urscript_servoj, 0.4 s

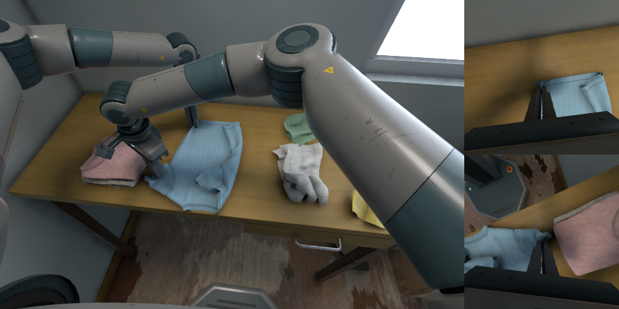R joints 92 -21 -108 77 -85 72 -51, 456 270 854, 1 0 -100, 52 85 1, 4. L joints 91 34 -106 88 -89 74 -125, 666 209 855, 0 0 -100, 1 -100 0, 4. Torso joints 697. Base. Head 7 53. Camera 129 11 1414, 60 7 -80, 12 -99 0
servoj([1.6022, -0.3696, -1.8839, 1.3493, -1.4792, 1.2580, -0.8876]) # right
rq_move(246) # right
servoj([1.5821, 0.5878, -1.8542, 1.5360, -1.5573, 1.2874, -2.1845]) # left
rq_move(246) # left
set_torso([0.697])
set_base([0.000, 0.000, 0.0000])
set_head([0.1219, 0.9205])

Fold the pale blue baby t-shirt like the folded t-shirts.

servoj([1.5987, -0.3626, -1.8868, 1.3607, -1.4747, 1.2608, -0.8856]) # right
rq_move(244) # right
servoj([1.5799, 0.5803, -1.8532, 1.5328, -1.5564, 1.2875, -2.1806]) # left
rq_move(244) # left
set_base([0.000, 0.000, -0.0001])
set_head([0.1202, 0.9188])
